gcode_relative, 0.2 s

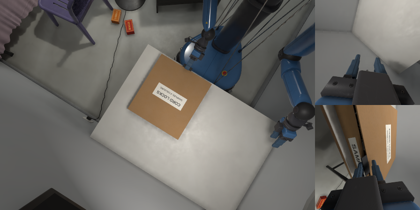R 350 -159 86, 79 -1 -61, 61 -1 79, 26. L 513 380 348, 60 19 -78, -75 -22 -63, 44. Base. Camera 704 -166 1445, -4 -2 -100, -51 86 0

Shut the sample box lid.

T1 G91 G1 X-0.2 Y-0.1 Z-4.9 A0.0 B0.0 C0.0 S26.0
